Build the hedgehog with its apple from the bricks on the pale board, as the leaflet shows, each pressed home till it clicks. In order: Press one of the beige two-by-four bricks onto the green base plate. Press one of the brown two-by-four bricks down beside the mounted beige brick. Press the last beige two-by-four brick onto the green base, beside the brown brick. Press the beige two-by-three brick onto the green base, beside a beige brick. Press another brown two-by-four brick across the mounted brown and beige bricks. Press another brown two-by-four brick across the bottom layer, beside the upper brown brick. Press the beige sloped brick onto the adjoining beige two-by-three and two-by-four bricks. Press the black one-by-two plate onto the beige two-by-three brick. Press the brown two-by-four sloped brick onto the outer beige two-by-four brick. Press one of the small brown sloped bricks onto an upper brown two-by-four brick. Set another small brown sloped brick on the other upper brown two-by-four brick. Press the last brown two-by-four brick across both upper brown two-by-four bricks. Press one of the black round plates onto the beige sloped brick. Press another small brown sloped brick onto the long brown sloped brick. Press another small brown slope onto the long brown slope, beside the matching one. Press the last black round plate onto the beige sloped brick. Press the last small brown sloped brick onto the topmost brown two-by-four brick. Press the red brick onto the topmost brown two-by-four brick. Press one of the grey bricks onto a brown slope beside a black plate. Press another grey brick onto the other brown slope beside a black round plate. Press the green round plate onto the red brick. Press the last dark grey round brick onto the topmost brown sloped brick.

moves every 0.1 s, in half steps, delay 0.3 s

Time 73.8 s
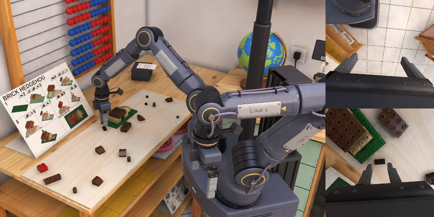C530 R432746636500600500542500409038e488633621 L529674450500600500526500403110e607608454

R501512499499500501462
R501504499
hold
hold
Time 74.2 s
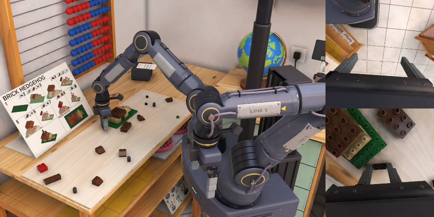C530 R432752636500600500541500409038e485637622 L529674450500600500526500403110e607608454

hold
hold
R503496500
R503482500
